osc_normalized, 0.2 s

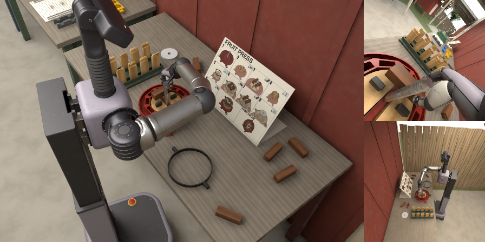R 347 272 133, 0 0 -100, -26 97 0, 24, tips 13 20 105, 21 56 106, 6 57 105, -9 37 47. Base. Camera -8 -820 1245, 23 60 -77, 93 -36 0

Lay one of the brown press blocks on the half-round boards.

[0.006, -0.009, -0.036, -0.002, 0.031, -0.014, 0.76, 0.000, 0.000, 0.000, 0.000, 0.000, 0.000, 0.000, 0.000, 0.000, 0.000, 0.000, 0.000, 0.000, 0.000, 0.000]
